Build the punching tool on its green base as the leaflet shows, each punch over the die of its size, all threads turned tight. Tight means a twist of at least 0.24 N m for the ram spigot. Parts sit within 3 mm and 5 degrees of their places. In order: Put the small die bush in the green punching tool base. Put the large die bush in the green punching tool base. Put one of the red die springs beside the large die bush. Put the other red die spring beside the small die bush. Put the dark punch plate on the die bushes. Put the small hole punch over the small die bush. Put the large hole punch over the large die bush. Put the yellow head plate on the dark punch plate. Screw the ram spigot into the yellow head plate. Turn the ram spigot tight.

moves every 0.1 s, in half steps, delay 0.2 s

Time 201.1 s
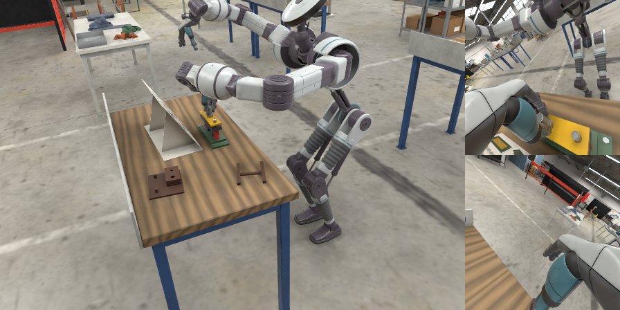C531 R426640794500600499436501577119t521486652i530630654m506630655e506618865 L456686667499600501462500407015t525459653i533424655m508425654e532636580

hold
L501500502500514500500t492484494i499510497m500505498e490496509
L501500502500528500500t494474489i498514495m500510496
L499500502499532498500t494469487i498516494m500512495
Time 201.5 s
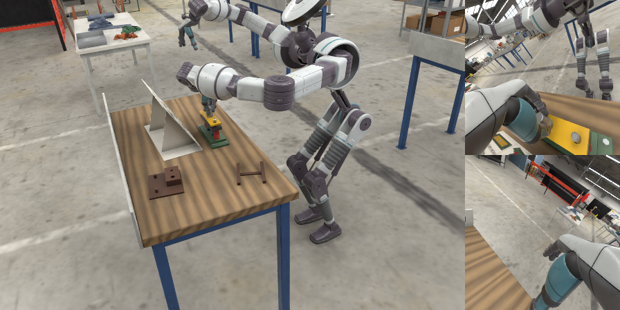C531 R426640794500600499436501577119t521486652i530630654m506630655e506618865 L456686668499600501459500409015t524459653i533424655m509425654e532635581

L499498502499532498500
L501498504498534501500e472496526
L501498504498532501500
L501498502498520499500
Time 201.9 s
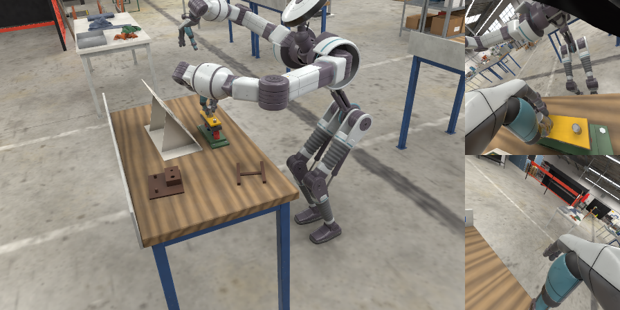C531 R426640794500600499436501577119t521486652i530630654m506630655e506618865 L456686668499600502437501422013t525458653i534424654m509425654e527636585

L501498502
Lt491470487
hold
Lt493477492i498512496m500508497
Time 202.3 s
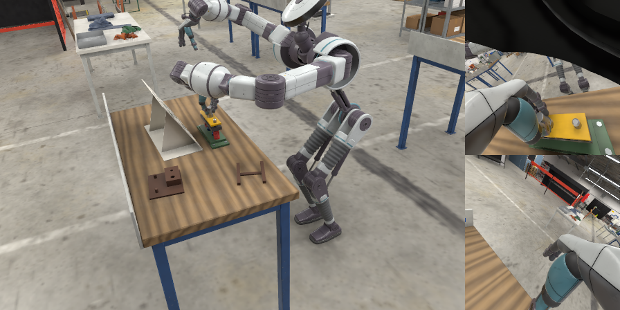C531 R426640794500600499436501577119t521486652i530630654m506630655e506618865 L456686668500600501433501426013t526458653i534424654m509425654e525636587

L502498501498494499500t497492498i499504499m500503499
L503498503498484499500t500501500i500499500m500499500
L503498503498474499500e517490485
L502498501500468500500t500500499i500499500m500498500
L502498499500472500500i500499500m500498500
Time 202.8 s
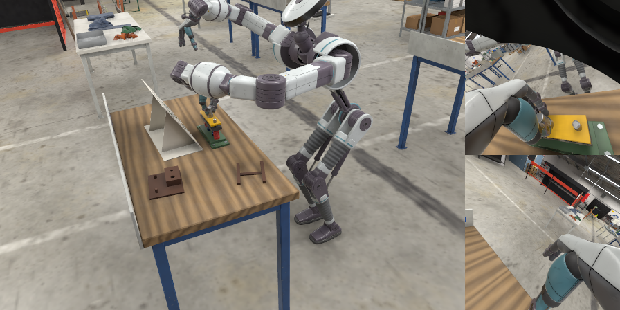C531 R426640794500600499436501577119t521486652i530630654m506630655e506617865 L456686668500600500440500420017t526461653i535423655m509425654e527635585

L502498499500478500500t500500499i500497500m500497500
Lt499504500i500493500m500493500
L500494500t498502500i500497500m500497500
L500480500t497505500i499496500m500495500
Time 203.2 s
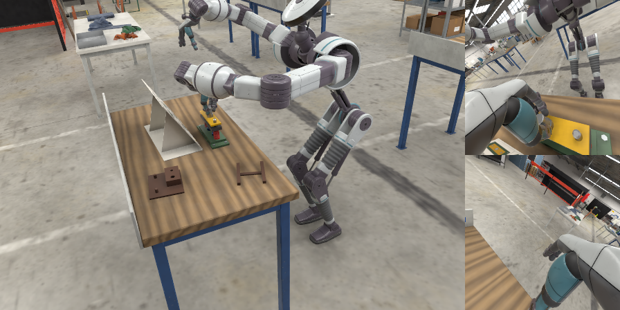C531 R426640794500600499436501577119t521486652i530630654m506630655e506617865 L456685668501600499456500410021t526463653i535421654m509422654e530635582

L500464500500498500500t497506500i499495500m500494500e504482499
L501448498500494500500t498509500i499491500m500491500e506472498
L503438489500490500500i500493500e516464491
L513442465500480500500
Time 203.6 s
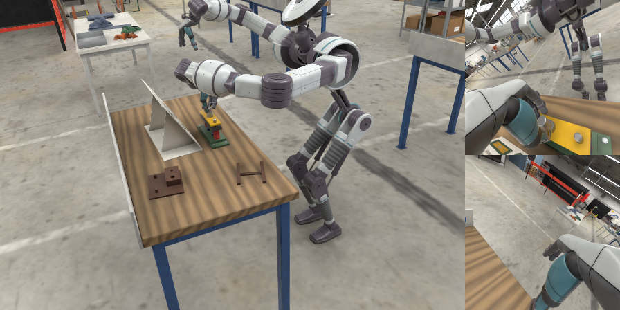C531 R426640794500600499436501577119t521486652i530630654m506630655e506618865 L457678668500600500458500409037t522470653i534413655m509413654e531632582

L523458442500472500500t499502500
L529472426502468499500e576492446
L533484418502468499500e583492446
L530490421500470500500e584496450
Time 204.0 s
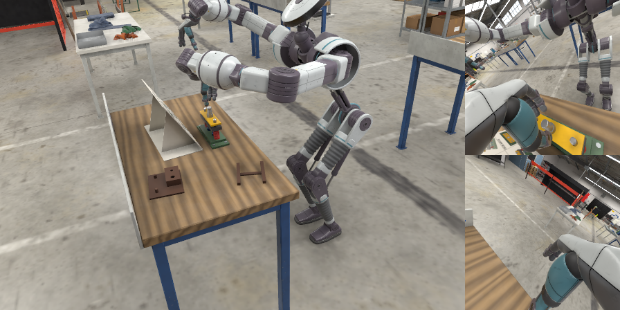C531 R426640794500600499436501577119t521486652i530630654m506630655e506618865 L460669659500600499473500404045t522474653i534409655m509410654e542627574

L527492432500472500500e574502459
L522496450500478500500e553500473
L513496465500486500500
L505498482
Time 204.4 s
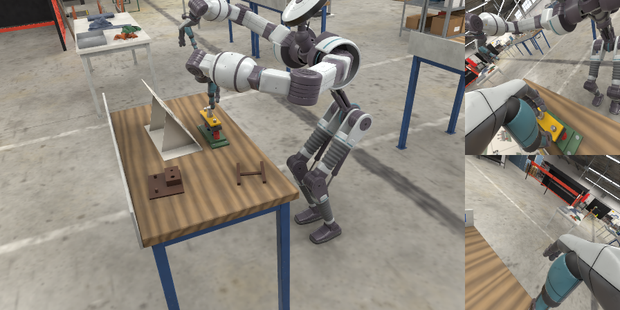C531 R426640794500600499436501577119t521486652i530630654m506630655e506618865 L466667643500600500495500400045t521475653i534409655m509410654e558626564

hold
L500500500499500498500
hold
hold
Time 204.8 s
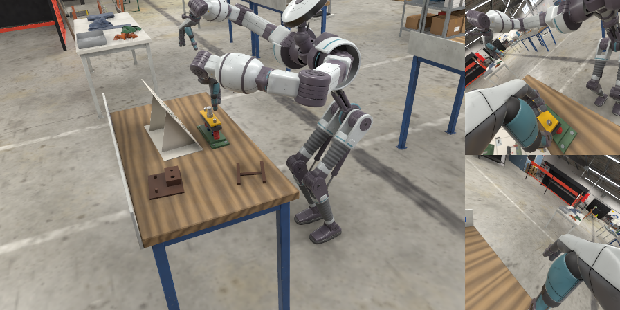C531 R426640794500600499436501577119t521486652i530630654m506630655e506618865 L467666640500600500499500400045t521475653i534409655m509410654e560627563

hold
hold
hold
hold
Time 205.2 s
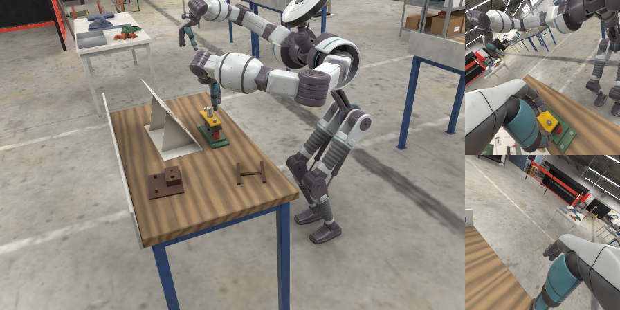C531 R426640794500600499436501577119t521486652i530630654m506630655e506618865 L467666640501600500499500400045t521475653i534409654m509410654e560627563

hold
hold
hold
hold
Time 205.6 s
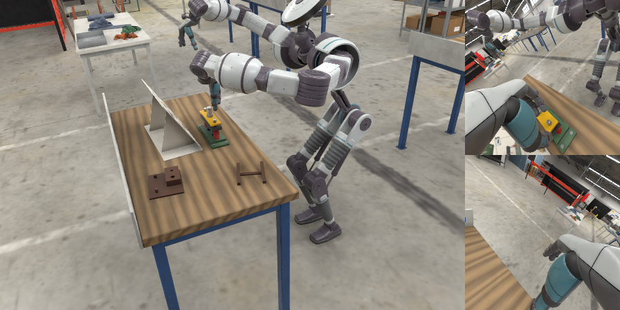C531 R426640794500600499436501577119t521486652i530630654m506630655e506618865 L467666640501600500499500400045t521475653i534409654m509410654e560627563

done
